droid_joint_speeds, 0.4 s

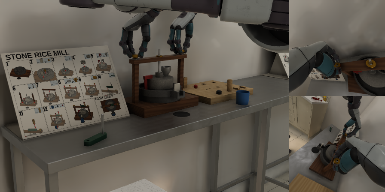R joints 109 45 -74 91 111 -75 -48, 739 -130 237, 0 -1 -100, -4 100 0, 20, tips 21 38 153, 33 78 154, 9 79 154. L joints 124 41 -94 114 57 -93 95, 736 120 242, 0 2 -100, -92 -40 -1, 19, tips 23 -39 153, 34 -78 155, 9 -78 154. Torso joints 433. Base. Camera -373 957 419, 76 -60 -25, -62 -78 0

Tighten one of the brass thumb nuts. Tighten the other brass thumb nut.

[0.34, 0.26, -0.50, 0.53, -0.84, 0.66, 1.90, 0.96, 0.002, 0.008, -0.003, -0.001, -0.004, -0.002, 0.000, -0.003, -0.003, -0.06, 0.31, 0.06, -0.01, 0.29, 0.98, -1.56, 0.97, 0.000, 0.000, 0.000, 0.000, 0.000, 0.000, 0.000, 0.000, 0.000, 0.001, 0.000, 0.000, 0.000]
